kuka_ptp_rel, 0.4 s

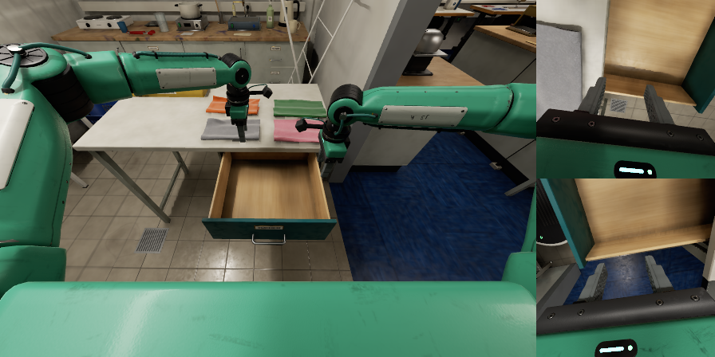R joints 104 44 -105 116 -85 80 -20, 517 -176 960, 2 0 -100, 100 0 2, 56. L joints 104 22 -108 81 105 -80 -35, 666 90 974, 0 0 -100, -100 1 0, 56. Torso joints 602. Base. Head 0 52. Camera 131 -1 1386, 62 0 -79, 0 -100 0

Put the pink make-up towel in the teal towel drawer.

R: PTP_REL {A1 -1.33, A2 -0.23, A3 0.86, A4 -13.72, A5 1.32, A6 1.68, A7 -13.34}
L: PTP_REL {A1 -1.71, A2 -9.16, A3 0.93, A4 -8.50, A5 0.86, A6 -0.47, A7 0.90}
